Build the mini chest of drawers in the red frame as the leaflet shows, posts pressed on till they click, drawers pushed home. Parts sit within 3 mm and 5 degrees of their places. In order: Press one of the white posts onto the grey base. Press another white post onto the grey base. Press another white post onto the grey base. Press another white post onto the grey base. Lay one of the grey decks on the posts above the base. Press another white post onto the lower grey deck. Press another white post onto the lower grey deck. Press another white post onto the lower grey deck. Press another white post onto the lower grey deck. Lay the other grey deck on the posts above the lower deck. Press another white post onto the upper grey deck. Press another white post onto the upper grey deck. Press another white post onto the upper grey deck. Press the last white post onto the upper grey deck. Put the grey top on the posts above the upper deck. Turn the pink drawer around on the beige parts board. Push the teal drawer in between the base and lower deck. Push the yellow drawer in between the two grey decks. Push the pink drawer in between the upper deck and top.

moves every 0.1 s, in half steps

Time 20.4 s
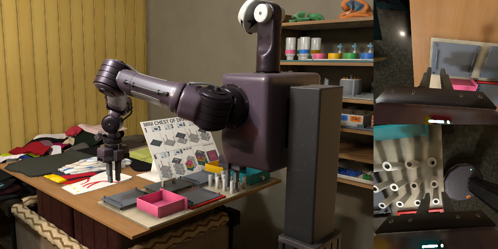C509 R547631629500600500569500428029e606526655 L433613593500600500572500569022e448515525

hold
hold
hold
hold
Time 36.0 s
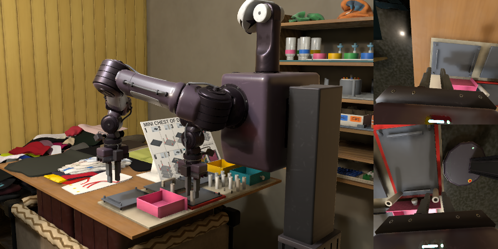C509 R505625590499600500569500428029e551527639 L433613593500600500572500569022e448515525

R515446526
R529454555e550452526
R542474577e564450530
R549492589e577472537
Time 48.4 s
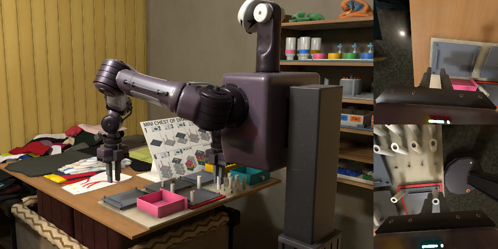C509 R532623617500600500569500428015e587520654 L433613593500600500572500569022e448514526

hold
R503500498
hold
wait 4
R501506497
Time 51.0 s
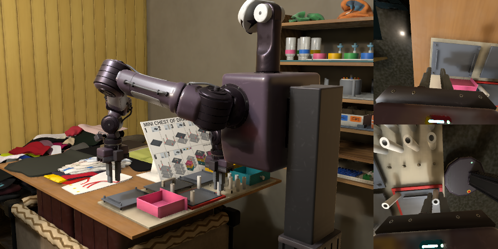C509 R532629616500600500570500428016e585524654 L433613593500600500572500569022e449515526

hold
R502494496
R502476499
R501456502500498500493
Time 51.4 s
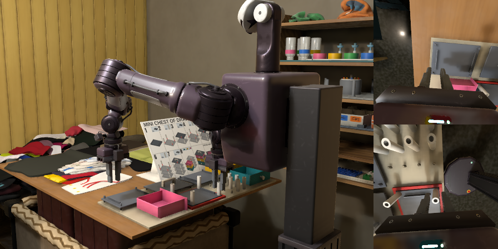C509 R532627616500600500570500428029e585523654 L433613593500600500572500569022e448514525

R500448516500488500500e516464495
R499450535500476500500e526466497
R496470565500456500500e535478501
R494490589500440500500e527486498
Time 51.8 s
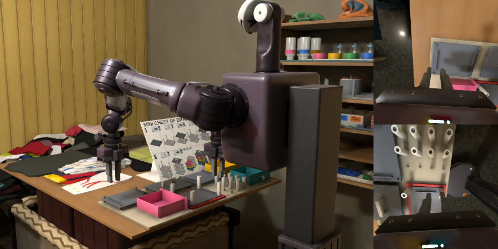C509 R532617625500600500583500444022e592516654 L433613593500600500572500569022e448514526

R494500598502434499500
R494500598500432500500
R494498598500430500500
R494498598503430501500e501508502
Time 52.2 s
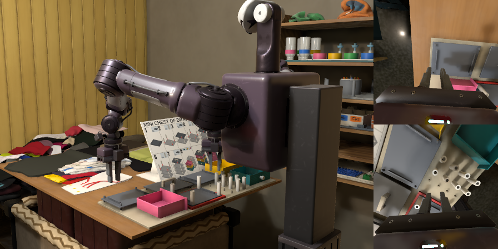C509 R530617647500600499600500492022e596514653 L433613593500600500572500569022e448515526

R493498596503432501500e495512503
R493498596500432500500e486516504
R494500598500430500500e480512502
R492502595501432502500e473516502
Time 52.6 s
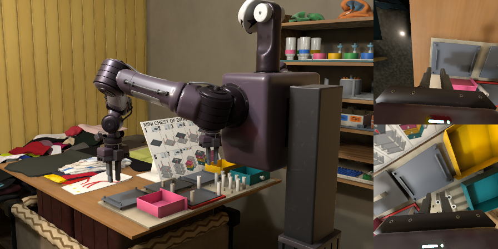C509 R529617670500600499590500544022e595517654 L433613593500600500572500569022e448514525

R494510577503442501500e466520501
R496520558503452501500e466524501
R498532533501472502500e476530502
R499538514e480530502
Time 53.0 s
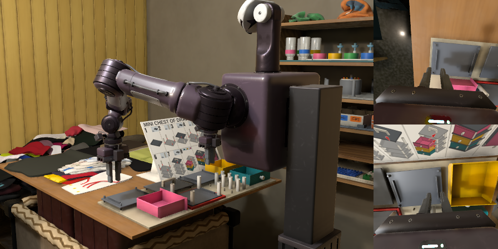C509 R527622684500600500569500572022e590522655 L433613593500600500572500569022e448514525

R502524503e482524501
R502506499e488510500
hold
hold
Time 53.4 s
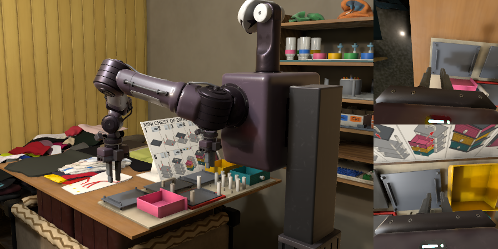C509 R528626685500600500569500572022e589524655 L433613593500600500572500569022e448514525

hold
hold
R500498496
R498498497
hold
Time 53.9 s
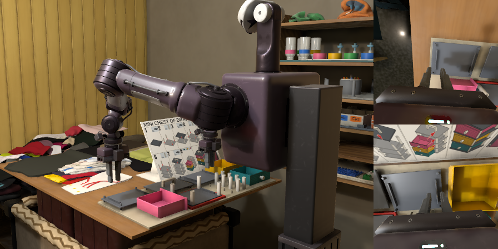C509 R527625684500600500569500572022e589524655 L433613593500600500572500569022e448514525

hold
R502498496
hold
R503506498500498500500
R505522497
R505532497499498498500
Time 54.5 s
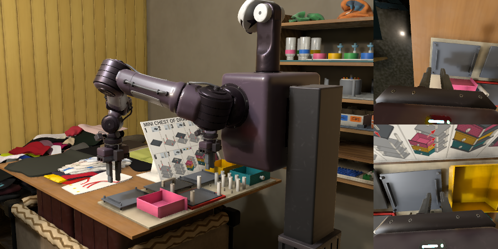C509 R527627684499600500569500573022e589525655 L433613593500600500572500569022e448514525

R503534498
R502524499
R503510498
hold
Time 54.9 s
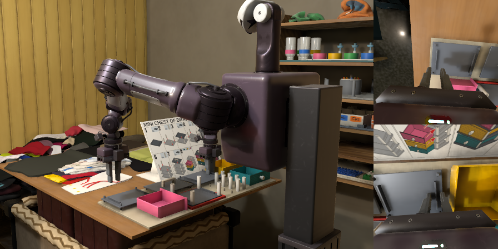C509 R528633684500600500568500573022e587528655 L433613593500600500572500569022e448514525

hold
R501500497500500500478
hold
hold
hold
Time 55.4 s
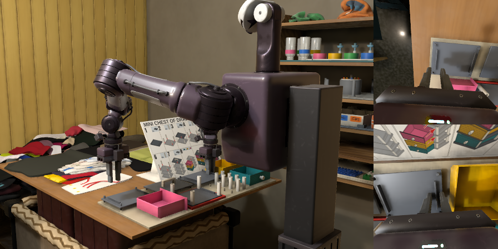C509 R528633684500600500568500573012e587528655 L433613593500600500572500569022e448514525

hold
R502500496
R502488496
R502466496
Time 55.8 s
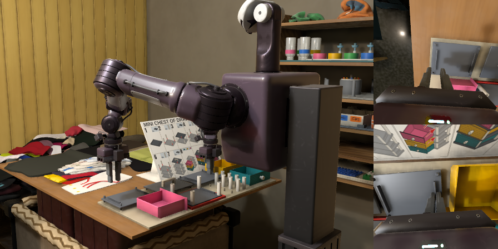C509 R528633684500600499568500573003e588528655 L433613594500600500572500569022e448514525

R501438497
R501412497
R500414484
R500440461500502500500
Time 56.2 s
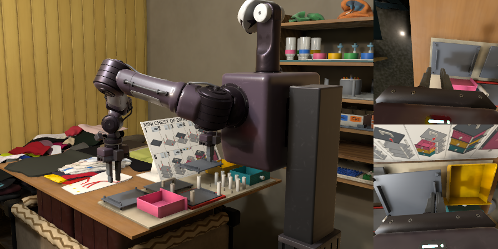C509 R528616683500600500568500573003e592520654 L433613593500600500572500569022e448514525

R499468438
R496488426500502500500
R496498412500502500500
R496502401e495496499
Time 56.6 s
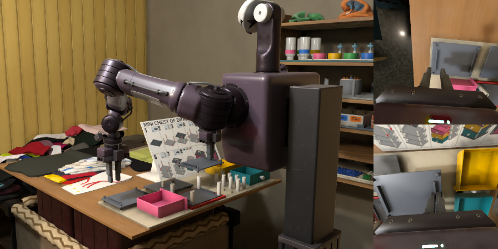C509 R527613667500600501569499572003e596518654 L433613593500600500572500569022e448514525

R495500396500502500500
R494500395
R494500395497502499500
R494502395497502499500
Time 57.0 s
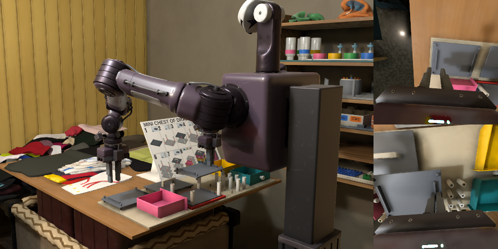C509 R525613644500600501571499571003e594518654 L433613593500600500572500569022e448514525

R496502405498502501500
R498500420
R499500438
R500500456500500500500e474496494
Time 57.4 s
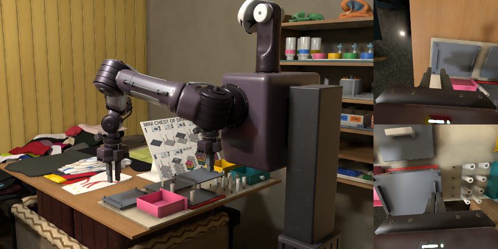C509 R524614626500600500571500570003e587519654 L433613593500600500572500569022e448514526

R501498474
R501498486
R501498490
hold
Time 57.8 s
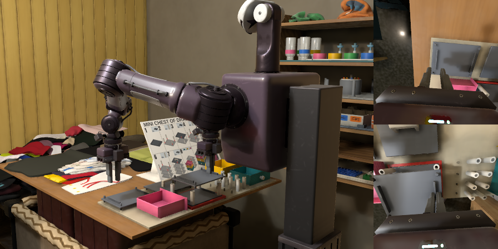C509 R524614622500600500571500570003e585518653 L433613593500600500572500569022e448515526

hold
hold
hold
hold
R503500501
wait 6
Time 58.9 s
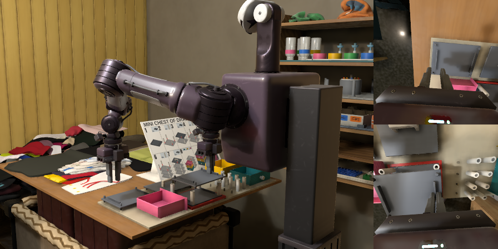C509 R524614623500600500571500570003e585518653 L433613593500600500572500569022e448515525

R496500505
R490504510498502501500
R490508510
R492510507
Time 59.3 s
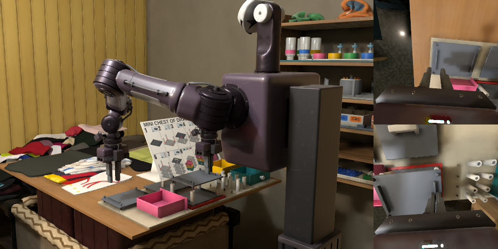C509 R522615624500600500572500570003e585519653 L433613593500600500572500569022e448515525

R498508504
R502508499
R503508498
R503510498
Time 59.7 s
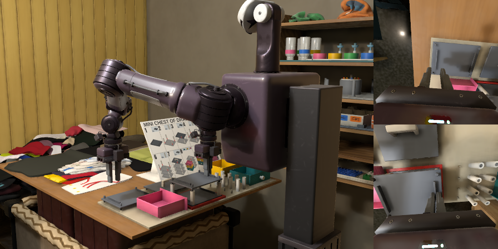C509 R522617625500600500572500569003e584520653 L433613593500600500572500569022e448515525

R502510499
R502510499
R501508497
R501506497
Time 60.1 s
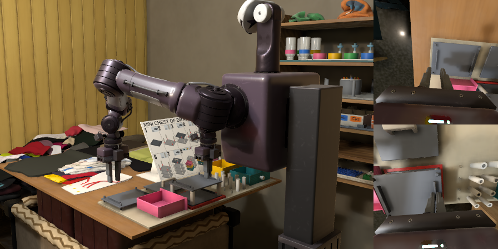C509 R522620625500600500572500570003e583521653 L433613593500600500572500569022e448515525

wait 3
R502502499
R502500499500500500519
R502498499
hold
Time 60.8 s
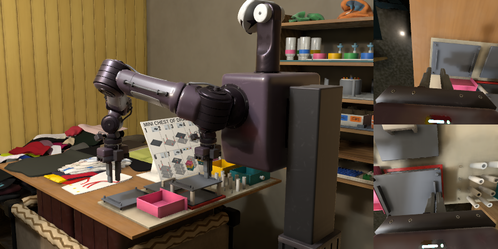C509 R522620625500600500572500570003e583521653 L433613593500600500572500569022e449515526

hold
hold
hold
R502496499
